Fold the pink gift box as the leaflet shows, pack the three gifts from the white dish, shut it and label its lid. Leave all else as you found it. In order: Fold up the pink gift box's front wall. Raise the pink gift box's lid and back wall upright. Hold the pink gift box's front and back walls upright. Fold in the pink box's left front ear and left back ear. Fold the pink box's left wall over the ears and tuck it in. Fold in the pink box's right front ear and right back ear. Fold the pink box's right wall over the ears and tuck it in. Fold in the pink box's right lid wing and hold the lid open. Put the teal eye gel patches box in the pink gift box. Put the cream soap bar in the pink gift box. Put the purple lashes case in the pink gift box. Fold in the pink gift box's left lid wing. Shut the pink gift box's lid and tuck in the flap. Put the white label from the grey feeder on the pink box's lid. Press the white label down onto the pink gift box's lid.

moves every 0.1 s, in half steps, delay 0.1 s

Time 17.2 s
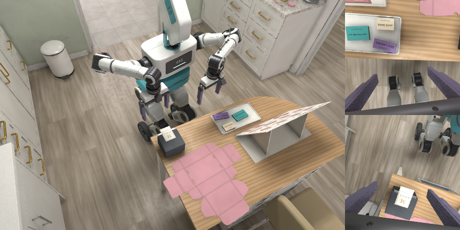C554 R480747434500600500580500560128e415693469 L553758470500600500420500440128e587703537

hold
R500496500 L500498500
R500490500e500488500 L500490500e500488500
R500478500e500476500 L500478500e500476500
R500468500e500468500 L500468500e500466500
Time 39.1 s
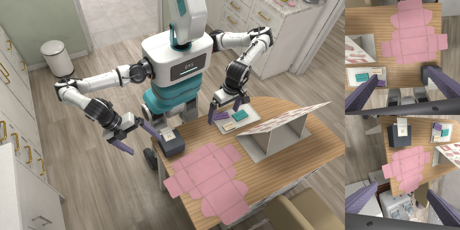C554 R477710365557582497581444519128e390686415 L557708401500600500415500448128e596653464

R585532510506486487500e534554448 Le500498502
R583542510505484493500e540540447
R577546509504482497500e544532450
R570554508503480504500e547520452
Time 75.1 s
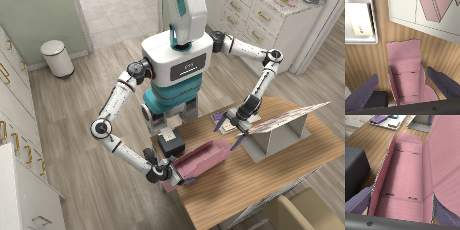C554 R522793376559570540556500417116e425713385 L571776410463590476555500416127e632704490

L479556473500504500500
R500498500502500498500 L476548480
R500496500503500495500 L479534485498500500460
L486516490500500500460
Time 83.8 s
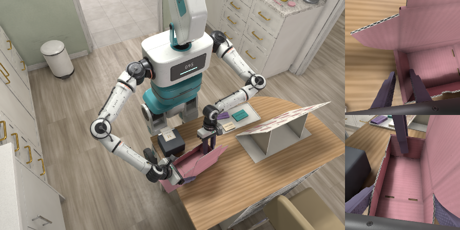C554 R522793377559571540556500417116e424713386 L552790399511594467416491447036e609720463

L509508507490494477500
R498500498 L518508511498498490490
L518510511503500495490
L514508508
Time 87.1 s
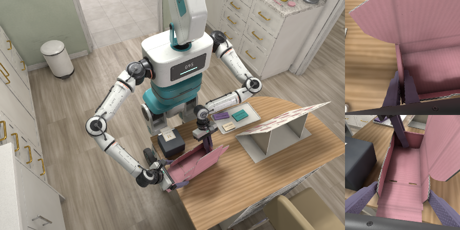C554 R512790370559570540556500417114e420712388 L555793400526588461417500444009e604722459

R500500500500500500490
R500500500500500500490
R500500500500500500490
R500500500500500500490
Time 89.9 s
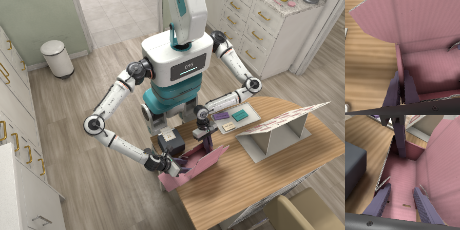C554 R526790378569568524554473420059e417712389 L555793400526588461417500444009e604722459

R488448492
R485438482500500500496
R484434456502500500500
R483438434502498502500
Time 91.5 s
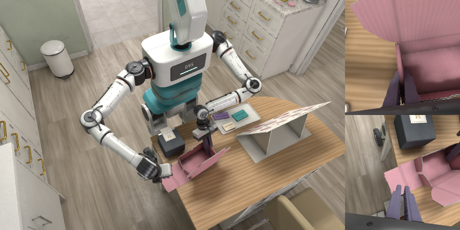C554 R494770356524594524595473512008e419699386 L555793400526588461417500444009e604722459

R464528480471448509500 L502480500489500518500
R472544480476456502500 L502480502487500520500
R486556490489474496500 L502482500487500520500
R498554498501492494503 L500482500489500516500
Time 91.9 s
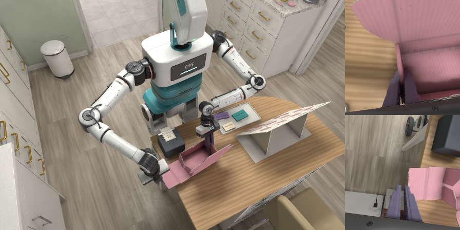C554 R486775352512599509584485552008e417699388 L555790401515588455418485445009e611722465

R502534502503500495503 L500490500491500510500
R500510502500502498503
R500500500500502500503 L500498500
R500500500500500500503
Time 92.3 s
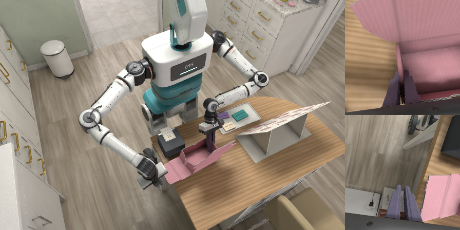C554 R486783351515598510581482555008e416701388 L555788400508586449420475446009e615723470

R500500500500500500503
R500500500500500500503
R500500500500500500495
hold
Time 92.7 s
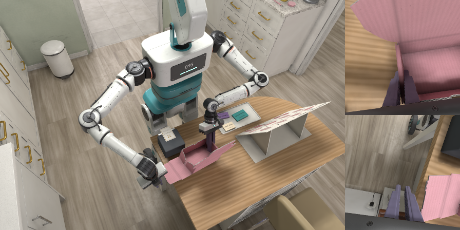C554 R486783351515598510581482555011e416701388 L555787400508586449420476446009e615723470

hold
hold
R516520511510500486500
R534538523518500473500
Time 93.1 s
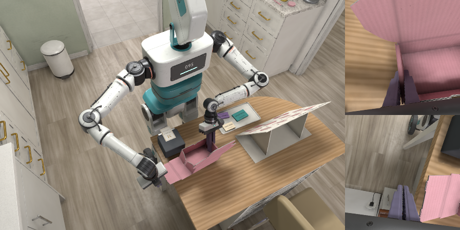C554 R486783352516598511581480555003e416701388 L555787400508586449420476446009e615723470

R545532529519500470500
R548510532518500473500 L500502500
R537482526514500477500 L500508500505500493500
R523458514511500484515 L500516500511500484500
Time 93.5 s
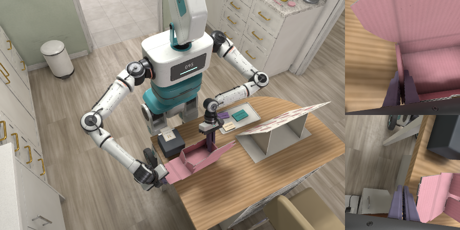C554 R496788358536590524574456551003e417706388 L555788400509586450419476446009e615723470

R523446514508500488500 L498518498515500479500e462492456
R530446519506500489531 L498520498515500479500e458492456
R537460524503500491500 L500518500513500480500
R539476526501500494540 L500516502511500484500
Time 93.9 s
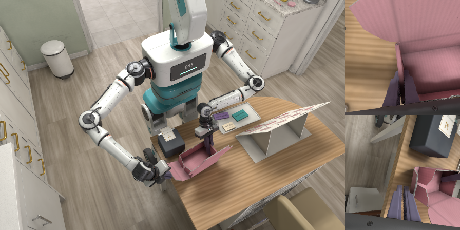C554 R502777362544585529570447548017e415705389 L555792400522589459417494444009e608722462

R542488529501500492520 L500510500507500491500
R544496531502500487500 L500504500503500495500
R546508531502500487500e506504497
R546514531500498490500
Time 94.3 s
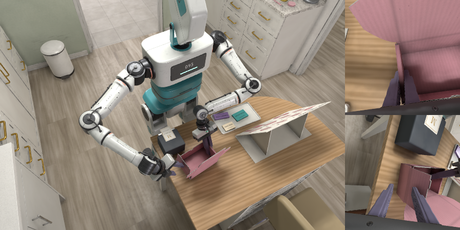C554 R511775369550581529566442547048e415705389 L555793400527588462417502444009e603722458

R548518532499498496500 L500502500500500502500
R548522534495500507500
R535528525486502523500 L498502500500500502500
R514536510476502537494
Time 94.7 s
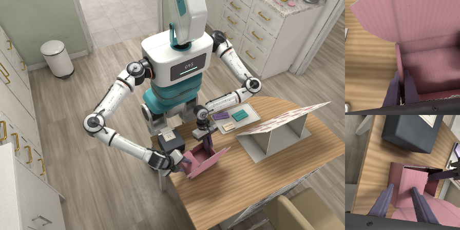C554 R521780375549583527567444549047e420706387 L555793400527588462417501444009e604722459

R500540500471504542500
R495540495470504540488
R493534493473504533500
R493532495476502528497e554490483
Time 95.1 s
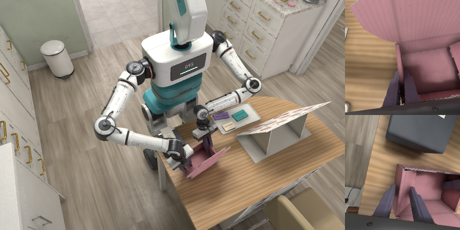C554 R521787375523597507580478556036e432704381 L555793400527588462417501444009e603722459

R491528495480502524500
R493520495483502519483
R490512491490502512500
R486508488495500505490
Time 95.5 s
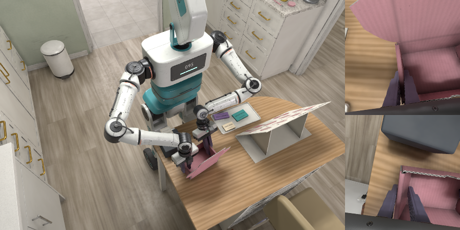C554 R520791375507599493583498556026e443703378 L555793400527588462417500444009e603722459

R484508489496500503490
R488506490497502505490
R490494491
R491480493497500505490
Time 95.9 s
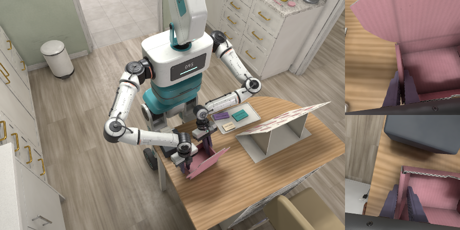C554 R519791374507599493583498556021e442703378 L554793400526588461417500444009e603722459

R495480495498500502490 L504502501
hold
hold
R500496498498500500497
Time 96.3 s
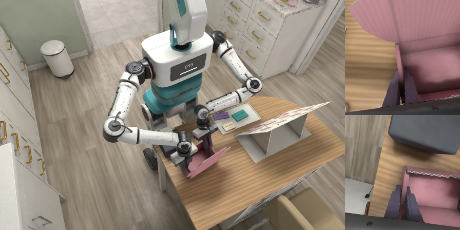C554 R518789373506600492583500556011e442701378 L554793400525589461417498444009e604722459

R500504500
R500510500
R500516498
R498518498
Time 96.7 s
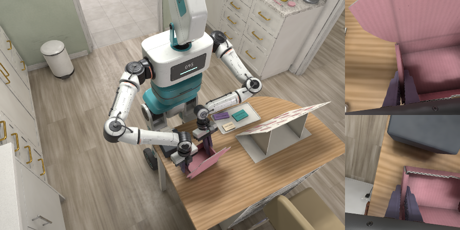C554 R518790373506599491583500556010e442702378 L554793400526589461417499444009e604722459

R498520500
R498526500
R498530500
R498528500
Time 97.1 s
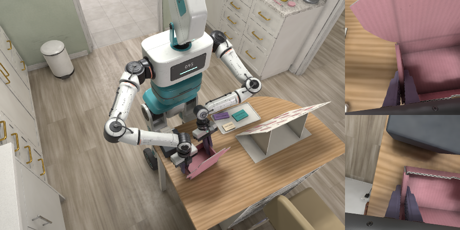C554 R518793373506599491583500556010e442703378 L555793400526589462417500444009e603722459

R498524500
hold
R496514503
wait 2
R496508503
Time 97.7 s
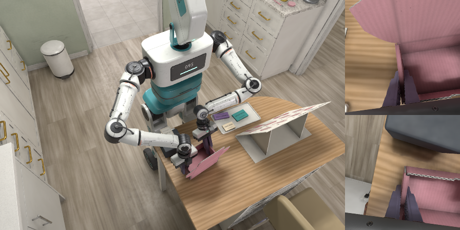C554 R519794373506599491583500556009e443704378 L555793400526589462417500444009e604722459

R496502503502500502521
hold
hold
hold
R500498502
